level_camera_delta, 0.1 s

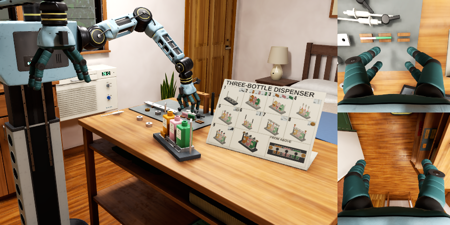R -275 165 779, 0 100 0, 74 0 67, 112, tips 19 -66 131, 19 66 131, -19 66 131, -19 -66 131. L 109 455 1506, 15 98 13, 65 0 -76, 54, tips 19 35 131, 19 -35 131, -19 -35 131, -19 35 131. Base. Camera 548, 0 31 95, 100 -1 0

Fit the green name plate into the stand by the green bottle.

R500500500500500500500 L509520518501497499500t500501500i500500500m500500500r500500500 B500500500
